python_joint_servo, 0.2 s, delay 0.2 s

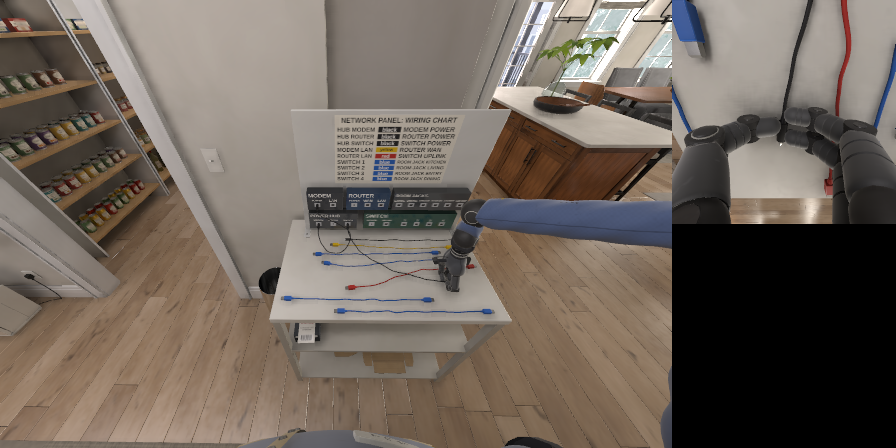R joints 87 58 -115 103 -67 -11 139, 667 -464 7, -1 -8 -100, 100 -9 0, 4, tips 0 -16 160, 15 9 161, -15 12 161. Torso joints 851. Base. Head 0 42. Camera 140 -9 813, 74 0 -67, 0 -100 -1
arm.servo_j([1.518, 1.014, -2.010, 1.793, -1.167, -0.186, 2.426])
arm.gripper.move(0.004)
arm.move_thumb(0.000, -0.016, 0.160)
arm.move_index(0.015, 0.009, 0.161)
arm.move_middle(-0.015, 0.012, 0.161)
torso.move(0.851)
base.move(0.000, 0.000, 0.000)
head.move(0.000, 0.734)

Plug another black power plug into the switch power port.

arm.gripper.move(0.000)
arm.move_thumb(0.000, -0.011, 0.157)
arm.move_index(0.015, 0.007, 0.159)
arm.move_middle(-0.015, 0.008, 0.159)
head.move(0.002, 0.733)
